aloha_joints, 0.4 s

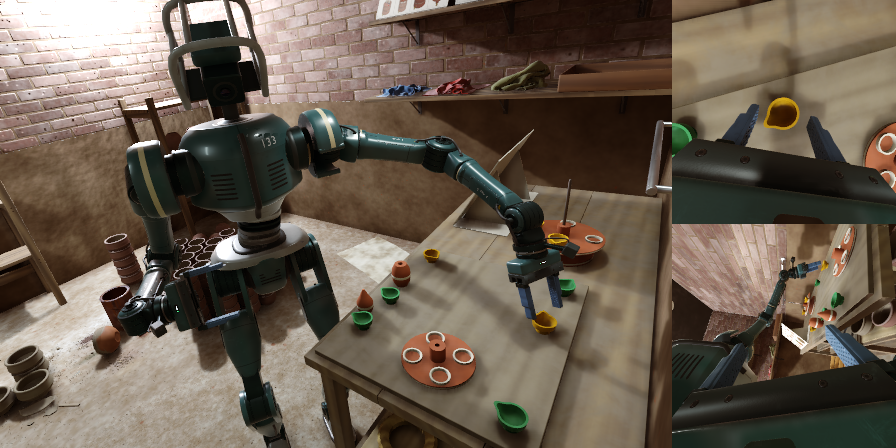R joints -33 8 17 125 -68 88 -16, 235 -128 184, 19 98 11, 35 3 -94, 110. L joints 56 67 -71 70 -98 51 3, 536 517 75, 38 -1 -92, 2 -100 2, 68. Torso joints 411. Base. Camera 1008 -94 655, -86 28 -43, 37 92 -13
[0.978, 1.169, -1.240, 1.214, -1.703, 0.895, 0.046, 0.62, -0.579, 0.138, 0.295, 2.177, -1.191, 1.528, -0.280, 1.00, 0.411, 0.000, 0.000, 0.000]

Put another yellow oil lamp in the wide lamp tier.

[0.993, 1.149, -1.250, 1.184, -1.693, 0.892, 0.020, 0.62, -0.578, 0.139, 0.295, 2.179, -1.190, 1.527, -0.279, 1.00, 0.411, 0.000, 0.000, 0.000]
